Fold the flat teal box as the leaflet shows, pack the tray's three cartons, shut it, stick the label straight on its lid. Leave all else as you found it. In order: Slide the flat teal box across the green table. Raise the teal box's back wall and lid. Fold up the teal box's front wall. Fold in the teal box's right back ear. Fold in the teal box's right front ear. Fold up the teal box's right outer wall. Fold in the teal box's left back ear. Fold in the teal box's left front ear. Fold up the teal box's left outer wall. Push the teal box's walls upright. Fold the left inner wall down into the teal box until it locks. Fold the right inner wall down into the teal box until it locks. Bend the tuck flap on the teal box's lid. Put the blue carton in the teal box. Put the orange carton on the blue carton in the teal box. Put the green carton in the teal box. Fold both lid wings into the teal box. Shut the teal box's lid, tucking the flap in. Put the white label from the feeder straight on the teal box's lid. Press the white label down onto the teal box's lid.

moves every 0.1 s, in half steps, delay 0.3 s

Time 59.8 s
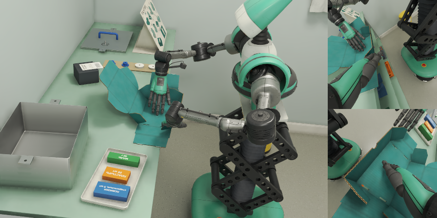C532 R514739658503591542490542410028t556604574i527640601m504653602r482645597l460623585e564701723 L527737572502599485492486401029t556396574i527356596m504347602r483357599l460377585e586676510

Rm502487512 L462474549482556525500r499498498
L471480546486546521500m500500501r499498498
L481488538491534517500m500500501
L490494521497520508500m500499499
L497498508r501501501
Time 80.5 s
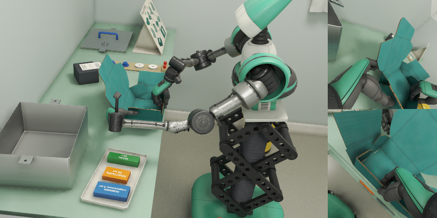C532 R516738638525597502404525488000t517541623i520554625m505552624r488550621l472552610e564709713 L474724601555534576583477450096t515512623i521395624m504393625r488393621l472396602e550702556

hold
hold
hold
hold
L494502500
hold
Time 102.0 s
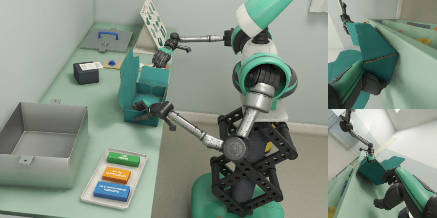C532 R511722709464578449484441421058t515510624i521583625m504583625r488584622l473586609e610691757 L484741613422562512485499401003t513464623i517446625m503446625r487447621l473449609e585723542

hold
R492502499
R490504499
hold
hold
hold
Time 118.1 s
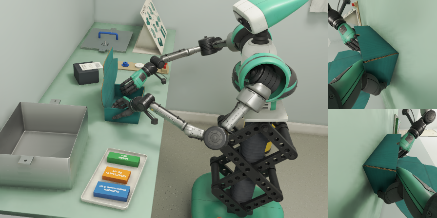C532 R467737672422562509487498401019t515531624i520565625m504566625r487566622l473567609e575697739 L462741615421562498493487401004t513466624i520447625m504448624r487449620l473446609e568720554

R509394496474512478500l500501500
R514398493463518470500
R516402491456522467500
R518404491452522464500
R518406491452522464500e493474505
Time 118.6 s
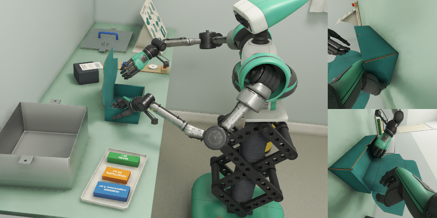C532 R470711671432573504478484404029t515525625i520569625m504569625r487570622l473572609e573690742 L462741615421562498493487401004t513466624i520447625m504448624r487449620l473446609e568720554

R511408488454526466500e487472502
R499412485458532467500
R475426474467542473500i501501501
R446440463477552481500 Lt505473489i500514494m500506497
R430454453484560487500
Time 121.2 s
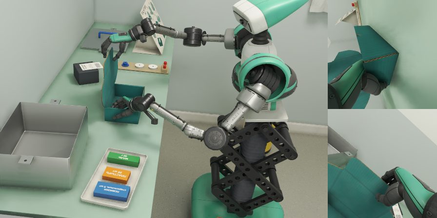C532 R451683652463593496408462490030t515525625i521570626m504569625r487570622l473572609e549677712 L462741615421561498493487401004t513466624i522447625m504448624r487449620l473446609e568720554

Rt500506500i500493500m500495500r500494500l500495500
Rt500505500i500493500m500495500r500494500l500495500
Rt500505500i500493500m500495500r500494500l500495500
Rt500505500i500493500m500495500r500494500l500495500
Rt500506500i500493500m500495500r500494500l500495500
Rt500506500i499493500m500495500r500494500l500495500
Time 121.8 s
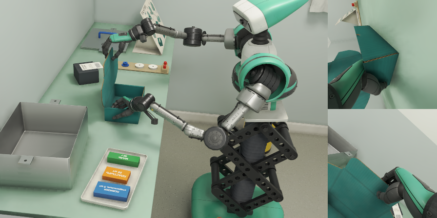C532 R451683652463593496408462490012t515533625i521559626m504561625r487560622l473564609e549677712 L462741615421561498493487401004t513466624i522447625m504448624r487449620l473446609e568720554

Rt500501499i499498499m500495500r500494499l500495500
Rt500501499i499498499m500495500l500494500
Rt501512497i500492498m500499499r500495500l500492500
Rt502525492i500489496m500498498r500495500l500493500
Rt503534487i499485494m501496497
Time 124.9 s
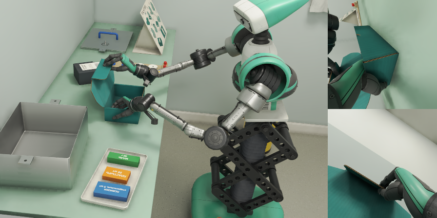C532 R445697653403522491478403497000t514541624i519554626m505554624r486553624l472549609e562707712 L462741615421561498493487401004t514466624i522447625m504448624r487449621l473446609e568720554

hold
hold
hold
L496504501500500500500
hold
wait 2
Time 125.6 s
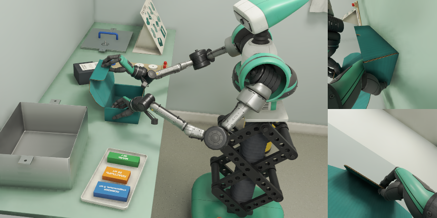C532 R444697653403522491478402496000t514541624i519554626m505554624r486553624l472549609e562707711 L462741615421562498493487401004t514466624i522446625m504448624r487449621l473446609e567720554

L498502502500500500500
hold
hold
L498502502500500500500
hold
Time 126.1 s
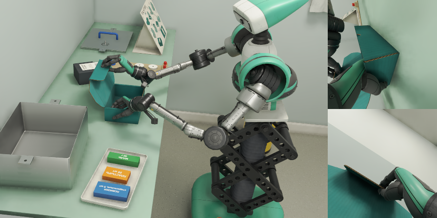C532 R444698653403522491478402496000t514541624i519554627m505554624r486553624l472550609e562707711 L462741615422562498493487401004t514466624i522446625m504447624r487449621l473446609e567720554

hold
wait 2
R504520501t504524489i501482493m500494498r502492497 Lt503477491i498512495m500505498
R508516500497498493500t501510496i501493497m500498499r501497499l500499500 Lt501490497i499505498m500502499r500501500
R513512498498498491500t499500500i498500500m500501500r500501500l500501500 Lt500501500i500499500m500499500r500499500
R517508497t499499500i495501500r500501500 Lt500501500l500499500
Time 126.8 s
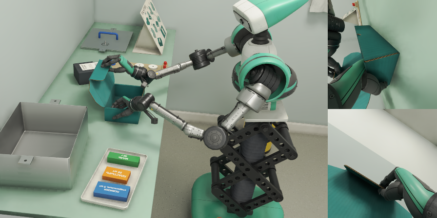C532 R444698653403522491478402496000t514541624i519554627m505554624r486553624l472550609e562707712 L462741615422562498493487401004t514466624i522446625m504447624r487449621l473446609e567720554

R516502499498500491500t500498500i498500500m500501500r500501499l499502500 Lt500501500i500498500m500498500r500498500l500497500
R516498501500500492500t500498500i499500499m500501499r501500499l500502500 Lt500501500i500498500m500497500r500497500l500497500
R516494501500500492500t500496500i499503499m500503499r500504499l500503500 Lt500504500i500495500m500495500r500494500l500494500
R518492502500500492500t501491500i499506497m500510500r501509499l499514500 Lt500509500i500487500m500488501r500488500l499488501
R518490502500500492500t501490500i500511496m500512500r502512498l500516500 Lt501511500m500488501l499488501
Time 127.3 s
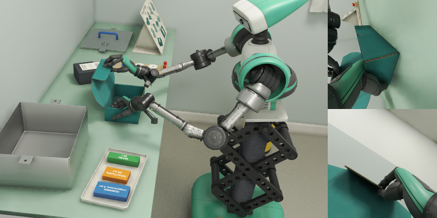C532 R448697652404526490474403497004t514538624i520557627m505558625r485557624l471552610e565708715 L462741615422562498493487401009t514469624i522444625m504446625r487447621l473445609e567720554

R520486500500500492500i501514495m500508501r502508498l501512500 Lt501510499i499492500m500491500r500489501l500490500
R520480500500500490500i502514497m500501501r501503499l501506499 Lt501503500m500496500
R525474497502500488500i502508499 L500498500t500498500l500497500
R535468497502500488500i501496502r500499500l500501500 L502490498499502504500t500495501
R550466496500500488500i500491502 L504474499499502506500
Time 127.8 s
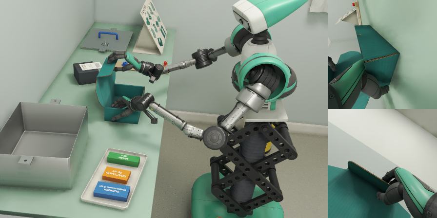C532 R453694652406533490468405497027t514528624i519571623m505569625r487569622l472568610e567708719 L462741615422562498493487401034t515481624i522431625m504432625r487433621l473430609e567720554

R564466497e514488533 L504442499
R573468503499500494500 L501414494500500500500t500499500
R569480532500498478500i500498500 L503408474501500494500
R557496561498496459500 L508418449502500488500
R545506581499494447500e535432587 L513432427503500484500
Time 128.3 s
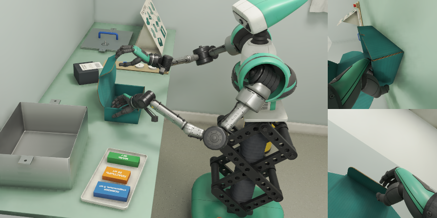C532 R466686651409541490459409496026t514527624i521568625m505568626r488568622l472569609e570705727 L462733615420560498492486401030t515476625i521431625m504431625r487431622l473428609e565717552

R539512590495492442500e540420584 L514446413502502480500
R538504593489494445500e554422578 L515452407502502478500
R540494594481494455500e568430569 L515452407502502478500
R546480593471496470500e587436565 L517452407502500478500
R551470590461500482500e603436558 L517454407502500478500
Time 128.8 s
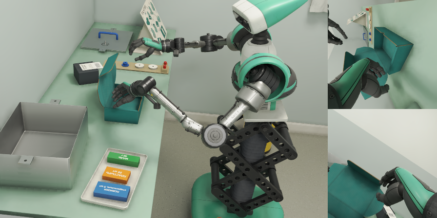C532 R480687670433573485427432496025t514527624i521567625m505567626r488568622l472569609e580689747 L465714598429570500490489401030t515476625i521431625m504431625r487431622l473428609e563709542

R552464588458502487500 L515452407502500480500
R548466583457502489500 L515454407502502480500
R539472569465502493500 L515454407502502478500
R527478550475502495500 L517454407502502478500
R513488527486500497500 L514454409502500478500
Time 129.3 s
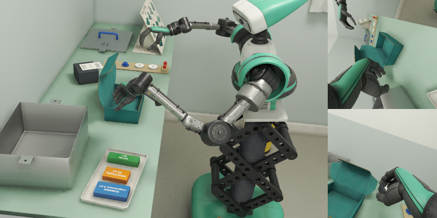C532 R493680693449576460415449512025t514527624i521567625m505567626r488568622l472569609e607671761 L470702574443582502487494401030t515476625i521431625m504431625r487431622l473428609e562698534

L514456411502500480500
R500502500 L512464429501500484500
L508474449500500488500
L506486473
L502494490498500498500
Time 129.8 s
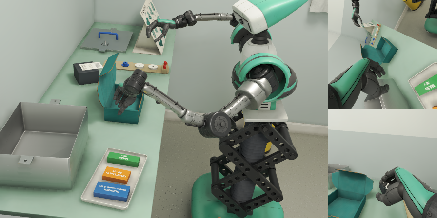C532 R498676701451570449413454520025t514527624i521567625m505567626r488568622l472569609e617663762 L475690551459591506485500401030t515476625i521431625m504431625r487431622l473428609e558686531

hold
hold
hold
hold
R502498500
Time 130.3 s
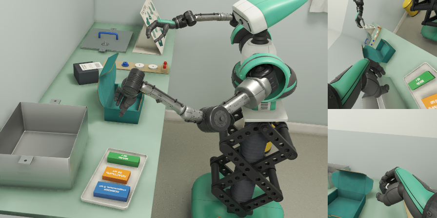C532 R498676701451571449413455520025t514527624i521567625m505567626r488568622l472569609e617663762 L476688545463593506485500401030t515476625i521431625m504431625r487431622l473428609e557683531

R504498501 L502498500
R504498501
hold
hold
hold
B500507500
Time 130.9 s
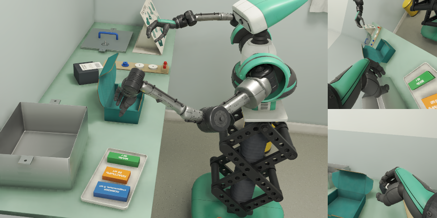C532 R499676701451571449413454520025t514527624i521567625m505567626r488568622l472569609e617663762 L476688546463593506485500401030t515476625i521431625m504431625r487431622l473428609e557683531

B501520501
B502534501
R499496484 L499506485 B503542501
B503541501
B502530501
B501514500
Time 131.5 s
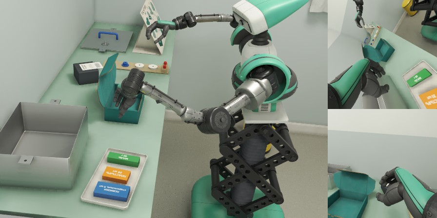C532 R498676693451570448413455520025t514527624i521567625m505567626r488568622l472569609e615663750 L475687537463593505485499401030t515476625i521431625m504431625r487430622l473428609e555683519

hold
hold
hold
R499498494
hold
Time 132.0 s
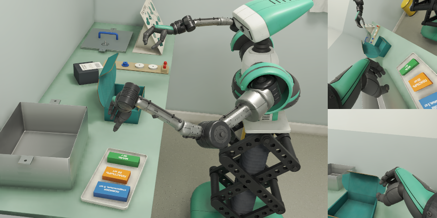C532 R496676681451571449413454520025t514527624i521567625m505567626r488568622l472569609e614663742 L474688525463593506485500401030t515476625i521431625m504431625r487430622l473428609e554683511

hold
hold
hold
hold
hold
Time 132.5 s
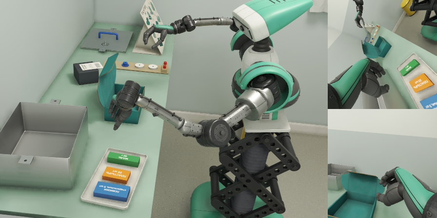C532 R496676680451571449413454520025t514527624i521567625m505567626r488568622l472569609e614663742 L474688525463593506485500401030t515476625i521431625m504431625r487431622l473428609e554683511

R500504498 L500504498
R498516500e498512500 L500516500e495520503
R498534502500500498500e498524502 L498534502e491542504
R498550502e498530500 L496552501500500498500e489560504
R496556499e500528500 L496556499e490564500
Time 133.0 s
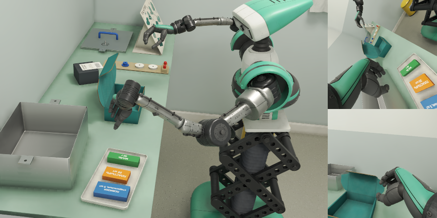C532 R496676681451571449413454520025t514527624i521567625m505567626r488568622l472569609e614663742 L474688525463593505485500401030t515476625i521431625m504431625r487431622l473428609e554684511

R498550500e500526500 L498552500e492562498
R500542498e500524498 L502542500e492556498
R502534500e500522498 L502536500e490550498
R502536500e500520498 L502534500e491548496
R500536500e503520496 L500534500e491548496
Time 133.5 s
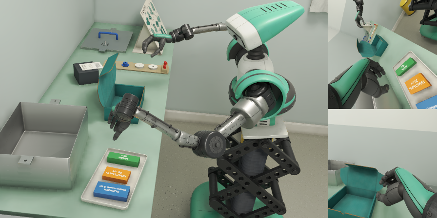C532 R495690681452571449413455520025t514527624i521567625m505567626r488568622l472569609e614671742 L473702525464593505485500401030t515476625i521431625m504431625r487431622l473428609e552700511

R500534500e503520496 L500532498e491550496
R502530498e505520495 L502530498e489550496
R504518499e508516491 L504518501e485546495
R504504501500500502500 L504502501e490524498
R504496501
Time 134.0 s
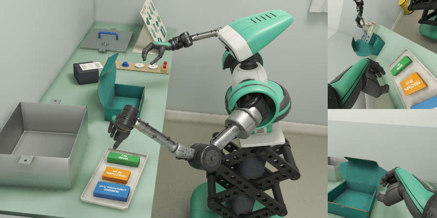C532 R495700681452571449413455520025t514527624i521567625m505567626r488568622l472569609e614676741 L473712525463593505485500401030t515476625i521431625m504431625r487431622l473428609e550714510

R504492501 L502492500500500502500
hold
L500504500
L498504498t500502500i500497500m500497500r500497500l500498500
L498512481t500508500i500492500m500492500r500492500l500492500e511496488
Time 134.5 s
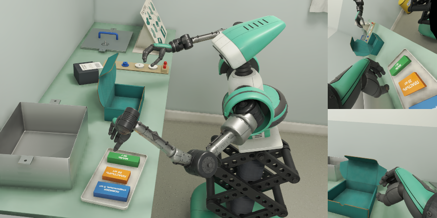C532 R496700681451570449413454520025t514527624i521567625m505567626r488568622l472569609e615677741 L474712525463593505485500401030t515476625i521431625m504431625r487431622l473428609e549716510

L498524461t500513500i500487500m500487500r500487500l500488500e519488475
L496540436t500517500i500484500m500484500r500485500l500487500e529478465
L494550419i500488500m500488500r500488500l501491500e529470465
L492554409e516474479
R500502500 L493554413l500497499
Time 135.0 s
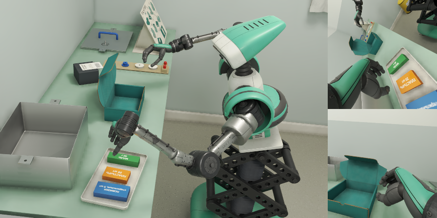C532 R496701681451571449413454520025t514527624i521567625m505567626r488568622l472569609e615677741 L473716520463593505485500401050t515485625i521421625m504421625r487420622l472418610e552714505

L494546429500502500500
L496532450
L497516475
hold
L500500500
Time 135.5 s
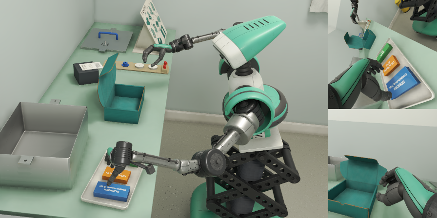C532 R496701681451571449413454520025t514527624i521567625m505567626r488568622l472569609e615677741 L471729499463593507484501401069t515495625i521411625m504412625r487411622l473411609e552709503

hold
L502502500
L502510500
L500522500
L500538500
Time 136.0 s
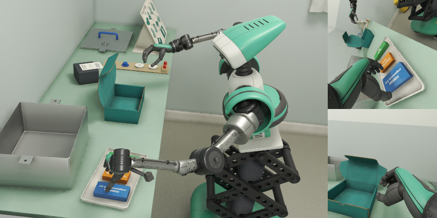C532 R496701681451571449413454520025t514527624i521567625m505567626r488568622l472569609e615677741 L471730497463593506484500401069t515495625i521411625m504411625r487411622l473411609e552709504

L502548502
L503542507
L504530511
L504518511
L502512509
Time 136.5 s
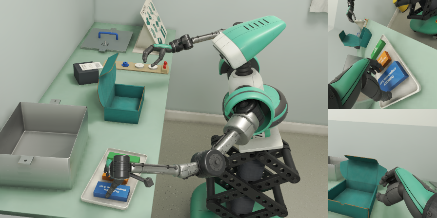C532 R496701681451571449413454520025t514527624i521567625m505567626r488568622l472569609e615677741 L471739497463593506484500401069t515495625i521411625m504411625r487411622l473411609e554713503

hold
L500502502
hold
hold
Lt500498500i500503500m500503500r500503500l499500500
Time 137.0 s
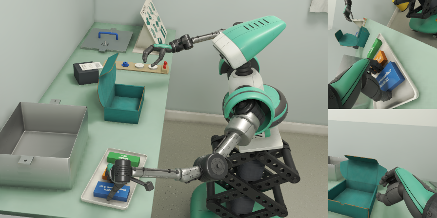C532 R496701681451571449413454520025t514527624i521567625m505567626r488568622l472569609e615677741 L472743499463593506484500401069t515495625i521411625m504412625r487411622l473411609e556715503

Lt500492500i500508500m500508500r500508500l499506500
Lt500497500i500501500m500503500r500506500l499503500
Lt500495500i500502500m500501500r500505500l500504499
Lt500491500i500505500m500502500r500504500l500503499
Lt500488499i500507500
Lr500502500
Lt500490498i500508499m500505499l500503500
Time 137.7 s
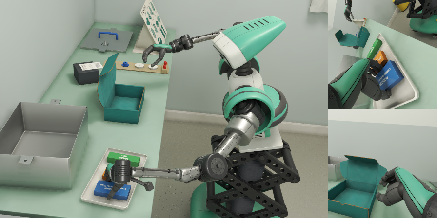C532 R496701681451571449413454520025t514527624i521567625m505567626r488568622l472569609e615677741 L472743500463593506484501401059t515490625i521415625m504416625r487418622l473417609e556715503

Lt500490499m500506499
Ll500503500
Lt500489499i500507500r501502500
hold
hold
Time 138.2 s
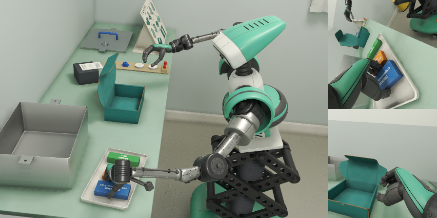C532 R496701681451571449413454520025t514527624i521567625m505567626r488568622l472569609e615677741 L472743500463593506484501401053t516487624i521419625m504419625r488419622l473423609e556715503

L500486498
L500468500
L498444508
L500432522
L501444557
L501468590500498500500e513518496
L501482608
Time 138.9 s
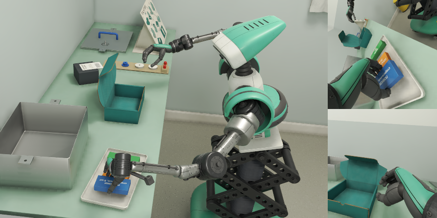C532 R496701681451571449413454520025t514527624i521567625m505567626r488568622l472569609e615677741 L472733501463593506484500401053t516487624i521419625m504419625r488420622l473423609e554712503

L500486612502496500500
L500486614
L500486614502498500500
L502486613502498500500
L502486613
